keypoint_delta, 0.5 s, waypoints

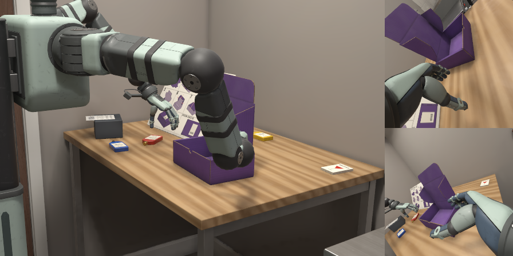R 84 373 1338, -60 17 78, 79 1 61, 75, tips 13 -4 104, 17 83 105, 3 83 105, -11 83 102. L -105 445 1749, 5 100 1, -91 4 40, 74, tips 13 4 105, 18 -83 105, 3 -82 105, -11 -83 102. Base. Camera 1307, 0 25 97, 100 -1 0

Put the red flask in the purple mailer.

R500500501496500497503500502t500500500i500500500m500500500r500500500 L449507656490499498498503495t500500500i499500500m500500500r500500500 B500500500
